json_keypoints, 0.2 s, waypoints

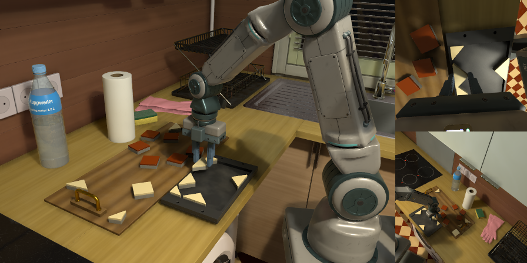R 401 -202 56, 0 0 -100, -93 37 0, 33. Base. Camera 320 667 559, 10 -90 -43, -99 -12 2
{"arm": {"points": [400.9, -201.6, 176.5, 425.7, -211.5, 56.5, 376.6, -191.8, 56.5]}, "base": [0.0, 0.0, 0.000]}

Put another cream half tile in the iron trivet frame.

{"arm": {"points": [401.0, -201.6, 167.4, 410.6, -205.5, 47.4, 391.7, -197.7, 47.4]}, "base": [0.2, 0.0, 0.000]}
